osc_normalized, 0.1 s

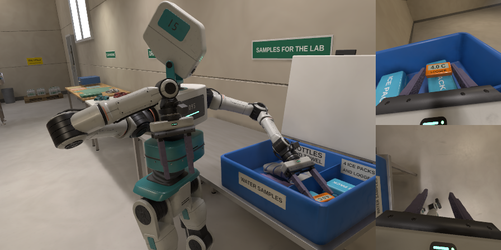R 309 -313 312, 18 -11 -98, -53 -84 0, 69. L 641 117 101, 73 -46 -50, -53 -85 0, 84. Base. Camera 799 -906 687, -58 77 -28, 81 58 -7

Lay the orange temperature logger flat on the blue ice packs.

[0.000, 0.000, 0.000, 0.000, 0.000, 0.000, -0.08, 0.000, 0.001, -0.006, 0.000, 0.000, 0.000, -0.23, 0.000, 0.000, 0.000]
